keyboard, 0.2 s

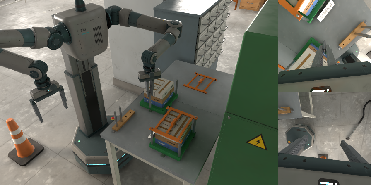R -475 787 883, 0 100 0, -71 0 -71, 128. L 27 888 1138, 0 100 0, -96 0 -29, 13. Base. Camera 1070, -3 61 79, 100 4 0

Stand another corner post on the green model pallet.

L> d36 f5 w6 e2 x13
